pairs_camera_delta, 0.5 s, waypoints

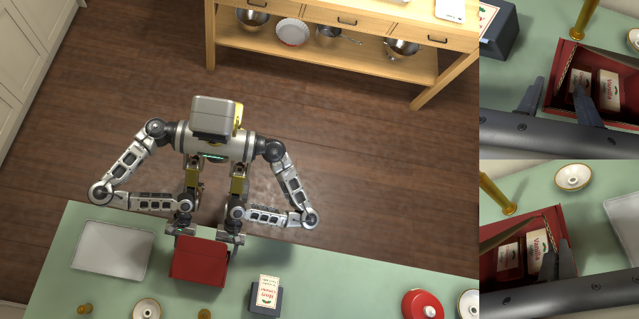R -241 354 1264, -19 93 31, -98 -21 3, 3. L -51 375 1268, -19 92 34, -98 -18 -4, 44. Base. Camera 1428, 8 -36 -93

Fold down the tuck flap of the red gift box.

R: position x=+0 y=+2 z=+0 rotation rx=+0.4 ry=-0.2 rz=+0.1 grip=+2 | L: position x=+32 y=-45 z=-7 rotation rx=+13.1 ry=-9.2 rz=+2.1 | base forward=+0 left=+0 turn_left=+0.0
